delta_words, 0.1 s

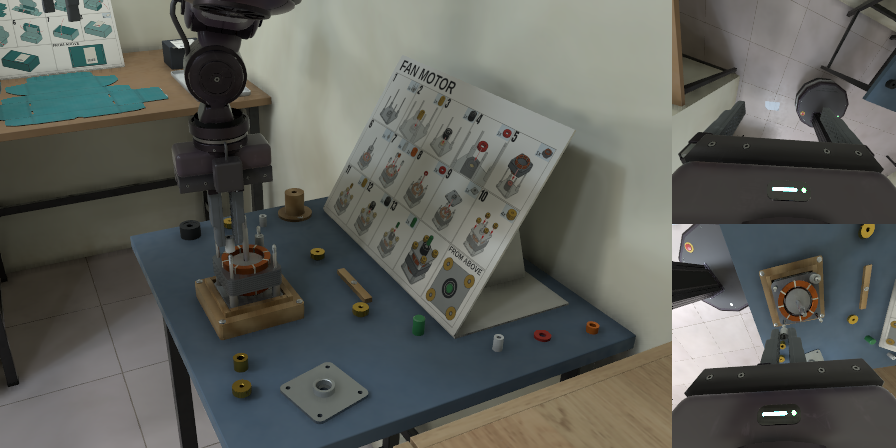R -135 409 770, 0 100 0, 95 -1 32, 11. L -517 236 1340, 0 100 0, 66 0 -75, 110. Base. Camera 546, 0 46 89, 100 0 0

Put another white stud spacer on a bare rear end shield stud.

R down 5 close 11 L right 0 B500500500
